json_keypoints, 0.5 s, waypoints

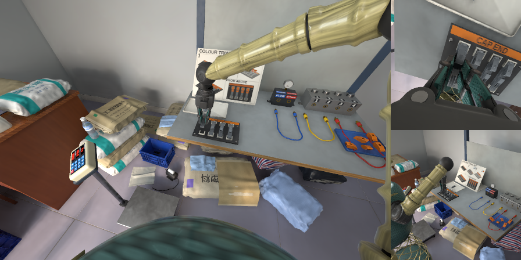R 692 107 68, 0 1 -100, 2 -100 -1, 19. Head 13 45. Camera 129 19 546, 69 16 -70, 23 -97 0
{"arm": {"points": [692.1, 106.3, 188.5, 691.4, 127.0, 68.7, 692.4, 87.6, 68.3]}, "head": [0.232, 0.778]}

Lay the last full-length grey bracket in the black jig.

{"arm": {"points": [688.9, 104.1, 177.1, 689.2, 115.4, 57.2, 688.5, 95.1, 57.0]}}
